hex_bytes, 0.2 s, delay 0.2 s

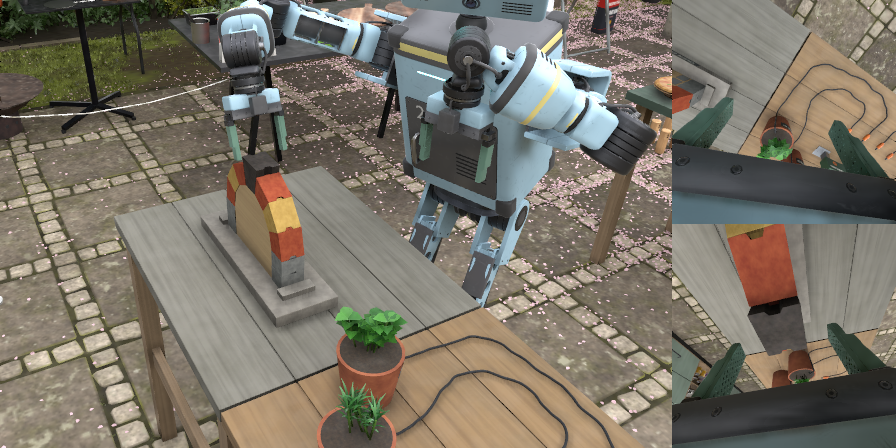R -140 634 1248, 18 94 -29, 86 -1 51, 95. L 231 553 1054, 0 100 0, 75 0 -66, 110. Base. Camera 1771, 2 55 84, 100 -3 0

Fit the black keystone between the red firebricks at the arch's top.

85C9406DC800800800233800800800800800800000800800800
